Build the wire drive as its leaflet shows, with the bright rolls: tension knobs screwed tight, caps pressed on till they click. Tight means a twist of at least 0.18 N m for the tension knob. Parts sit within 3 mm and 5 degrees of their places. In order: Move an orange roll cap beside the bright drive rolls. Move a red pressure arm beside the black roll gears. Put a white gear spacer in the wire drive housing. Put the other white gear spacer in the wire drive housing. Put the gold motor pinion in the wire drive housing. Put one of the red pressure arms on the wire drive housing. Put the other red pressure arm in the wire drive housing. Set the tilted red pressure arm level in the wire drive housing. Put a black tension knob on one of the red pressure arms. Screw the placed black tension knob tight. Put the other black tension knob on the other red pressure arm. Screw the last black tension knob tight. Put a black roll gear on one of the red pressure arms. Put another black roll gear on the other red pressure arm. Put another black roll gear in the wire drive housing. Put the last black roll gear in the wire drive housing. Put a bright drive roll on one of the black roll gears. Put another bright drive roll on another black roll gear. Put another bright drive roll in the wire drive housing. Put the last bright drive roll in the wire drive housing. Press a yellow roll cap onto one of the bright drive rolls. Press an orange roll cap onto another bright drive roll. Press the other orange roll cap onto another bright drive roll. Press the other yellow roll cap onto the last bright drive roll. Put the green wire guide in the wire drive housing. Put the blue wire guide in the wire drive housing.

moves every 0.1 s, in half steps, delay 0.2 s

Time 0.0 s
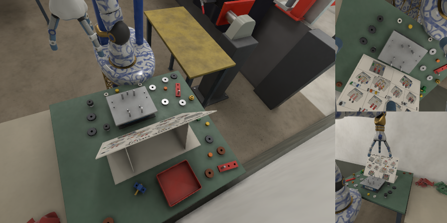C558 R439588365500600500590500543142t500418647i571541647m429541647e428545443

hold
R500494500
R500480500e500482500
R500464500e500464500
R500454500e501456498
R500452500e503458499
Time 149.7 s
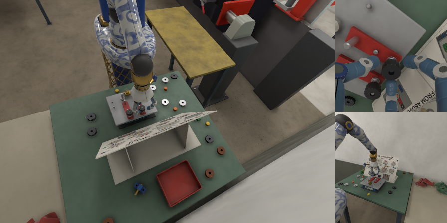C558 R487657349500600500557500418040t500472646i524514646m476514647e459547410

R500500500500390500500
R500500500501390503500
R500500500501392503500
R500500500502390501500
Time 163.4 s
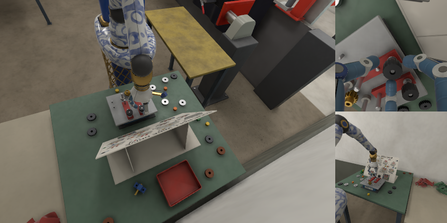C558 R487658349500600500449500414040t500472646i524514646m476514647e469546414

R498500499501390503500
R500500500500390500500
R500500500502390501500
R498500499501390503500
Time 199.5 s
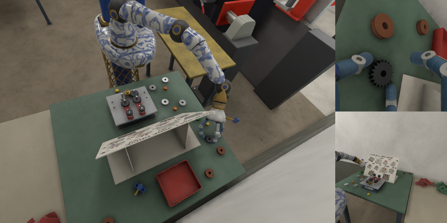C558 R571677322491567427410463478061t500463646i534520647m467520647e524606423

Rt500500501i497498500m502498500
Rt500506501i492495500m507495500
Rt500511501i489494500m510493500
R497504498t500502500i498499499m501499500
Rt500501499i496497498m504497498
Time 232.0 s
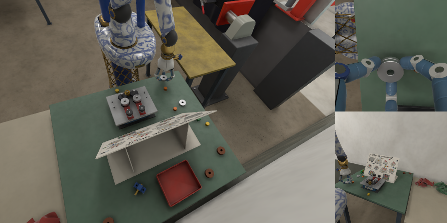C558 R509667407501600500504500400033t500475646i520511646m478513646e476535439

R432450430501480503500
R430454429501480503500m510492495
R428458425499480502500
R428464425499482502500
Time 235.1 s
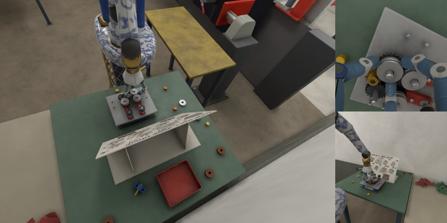C558 R475660373500600500534500406039t500471646i523512646m475514646e462536427

R500478500t500498500i504503500m498502500
R499462502t500495500i505504500m496503500
R502450501
R516458500
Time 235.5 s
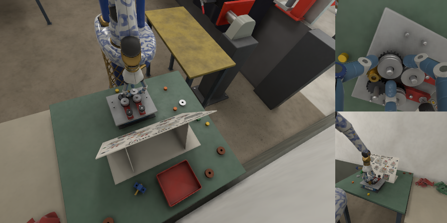C558 R475656373500600500534500406046t500469646i527515646m473516646e461535430

R537476501500498500500
R563494500500492500500
R582506499500488500500
R593516499500486500500
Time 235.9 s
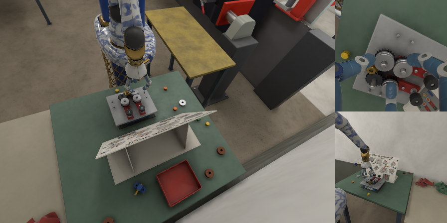C558 R480650373500600500536500407052t500466646i529517646m471517646e461533433

R598522499500486500500
R599526500501484498500
R598526499499484497500
R598528499498484499500
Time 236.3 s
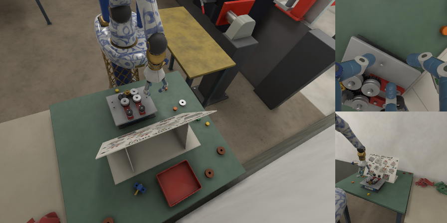C558 R503654373499600501547501412052t500466646i530517646m471517646e471539427

R598528499498484499500
R597530501499486497500
R592530501499486497500
R579526500498488499500
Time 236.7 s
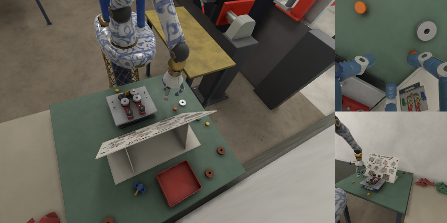C558 R522660373499600500556500417052t500466646i530517646m471517646e480544423

R563520500498492499500
R542514499
R525508501
R512502500
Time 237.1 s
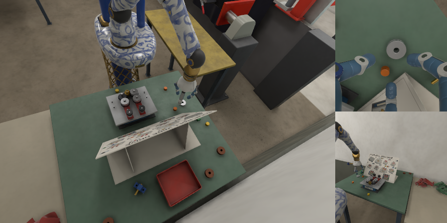C558 R538665373499600500561500421052t500466646i530517646m471517646e490552419

hold
hold
hold
R499506502
R500512504
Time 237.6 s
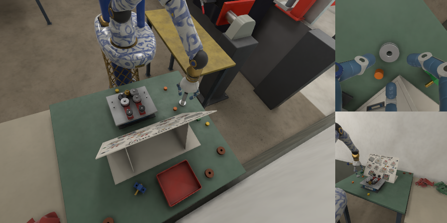C558 R540666373500600500561500421052t500466646i530517646m471517646e492554419

R499520506
R500526504
R501532505
R501536505
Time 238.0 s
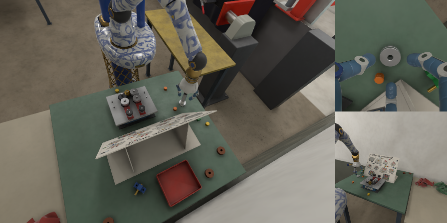C558 R540670374500600500561500421052t500466646i530517646m471517646e492555418

R501532503500498500500
R499526502t500502500i498499500m502499500
R500520500t500505500i494496500m504498500
R500514500i492495500
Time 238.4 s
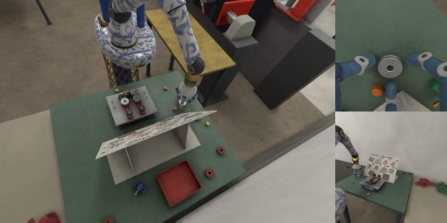C558 R540677375500600500562500422052t500466646i530517646m471517646e495558416

Rt500505500i496498500m504498500
Rt500504500i496498500m504498500
Rt500504500m504498500
Rt500501500i499499500m501499500
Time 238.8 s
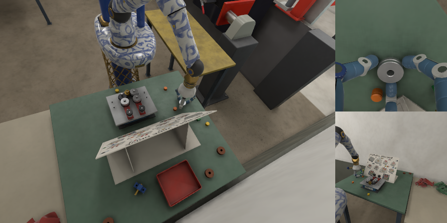C558 R540679375500600500562500422041t500471646i523513646m475515646e496559415

Rt500504499i495497498m505497498
Rt500507497i490495496m510494496
Rt500509497i489494495m511493495
hold
Rt500507498i491495496
R500500500m510495496
R500490500
R496478500
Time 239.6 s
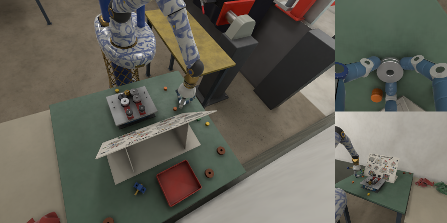C558 R540679375500600500562500422034t500474646i520511645m478513646e496559415

R482460499500502500500
R463446497
R437442493500504500500
R415444490500508500500
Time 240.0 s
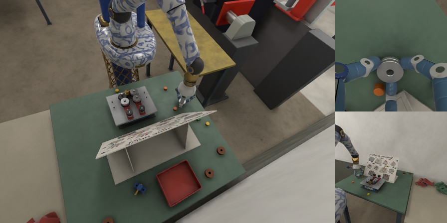C558 R538674375500600500562500421034t500474646i520511645m478513646e493556417

R404450490502508501500
R401458491502508501500
R399462490502510501500
R398464489502510501500
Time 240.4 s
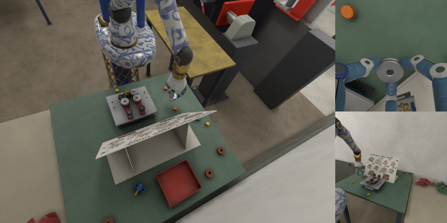C558 R522663373500600500558499419034t500474646i520511645m478513646e481546421

R395468490502508501500
R397472491501508503500
R397476491501508503500
R395478490502508501500
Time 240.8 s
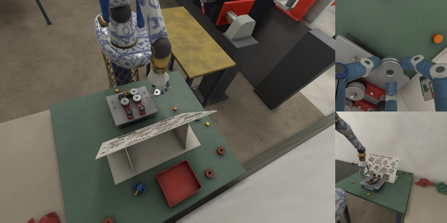C558 R500655370501600500553499415034t500474646i520511645m478513646e469539426

R396482488502508501500m509494496
R399488490499508502500
R413498491499506502500
R431506492502504501500
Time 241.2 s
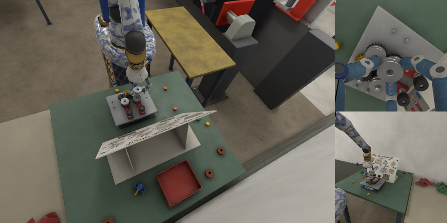C558 R477650368501600500548500412034t500474646i520511645m478513646e460535430

R455514494
R476514498499502502500
R493508500
hold
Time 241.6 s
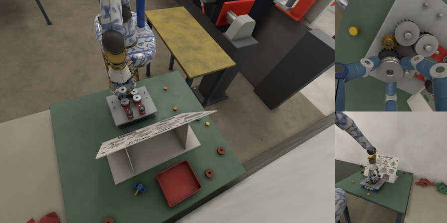C558 R462652367501600501545500410034t500474646i520511645m478513646e455535429

R500500500
hold
R500500500
R501502498
R502504497
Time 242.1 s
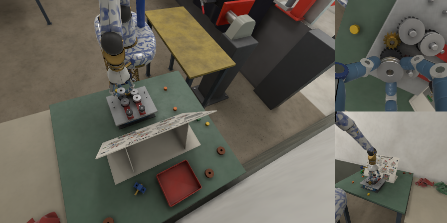C558 R461653367500600500544500410034t500474646i520511645m478513646e455535428

R501508498
R500514500
R500518500
R500522500
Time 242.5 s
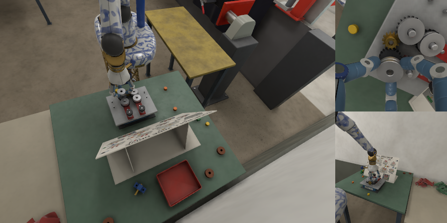C558 R461654366500600500544500410034t500474646i520511645m478513646e455535427

R500522500
R500518500t500506498i493497497m507495497
R500512500t500502499i498499499m502498499
R500508500t500499500i501500500m499500500
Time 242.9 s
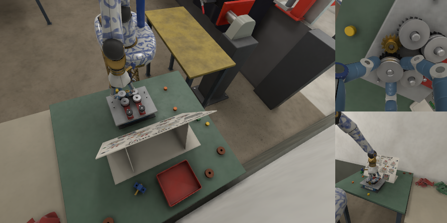C558 R461659366500600500544500410034t500474646i520511645m478513646e456537424

Rt500499500i501500500m499501500
Rt500498500i501501500m499501500
hold
hold
R500486500i501500500
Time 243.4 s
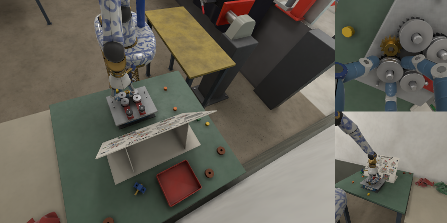C558 R461661366500600500544500410038t500472646i522512645m476513646e456538423

R500472500t500501501i500500501m501500501
R499456502t500503501m502499501
R497450505t500501501i501501501m500500501
R489468519t500505498i494497498m506496498
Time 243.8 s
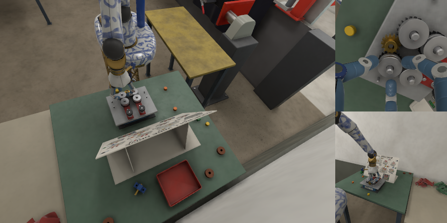C558 R461657366500600500544500410038t500472646i523513646m476514646e456537425

R477498535t500502500i499500500m501499500
R464528551t500504499i496498499m505497498
R458548561t500506498i494496497m507496497
R460552560t500499501i502501501m499501501
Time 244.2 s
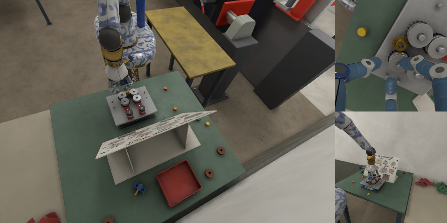C558 R458652371500600499544499410032t500475646i520512646m479512646e454533432

R467548553t500497501
R477536535m495503502
R485522521
hold
